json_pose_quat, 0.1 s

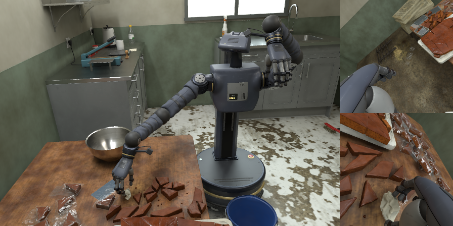R 649 -631 641, -1 0 -100, 86 -50 -1, 50, tips 15 15 124, 24 79 125, 6 79 126, -10 40 66, -21 39 60. L 606 -5 1109, 0 0 -100, -100 0 0, 96, tips 15 12 123, 21 -106 124, 4 -106 125, -13 -107 122, -28 -104 102. Camera 1585 -420 1433, -91 0 -42, 2 100 -5
{"right": {"position": [0.649, -0.631, 0.641], "rotation": [0.003, -0.867, -0.498, 0.002], "gripper": 0.050, "thumb": [0.015, 0.015, 0.124], "index": [0.024, 0.079, 0.125], "middle": [0.006, 0.079, 0.126], "ring": [-0.010, 0.040, 0.066], "little": [-0.021, 0.039, 0.060]}, "left": {"position": [0.606, -0.005, 1.109], "rotation": [0.000, 0.707, -0.707, 0.000], "gripper": 0.096, "thumb": [0.015, 0.012, 0.123], "index": [0.021, -0.106, 0.124], "middle": [0.004, -0.106, 0.125], "ring": [-0.013, -0.107, 0.122], "little": [-0.028, -0.104, 0.102]}}

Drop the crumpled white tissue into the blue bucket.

{"right": {"position": [0.651, -0.631, 0.632], "rotation": [0.002, -0.867, -0.498, 0.001], "index": [0.023, 0.079, 0.125]}}
